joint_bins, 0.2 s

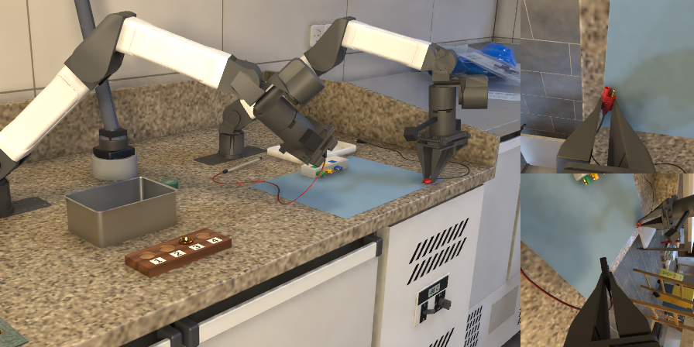R joints 41 46 63 26 65 71, 440 177 100, 20 74 -64, 25 60 76, 8. L joints -24 53 50 71 91 59, 517 467 16, 8 5 -100, -99 12 -8, 16. Camera 1181 -744 428, -67 68 -30, 71 70 2

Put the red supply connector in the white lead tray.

134 128 129 116 144 128 0 128 121 132 131 121 137 20
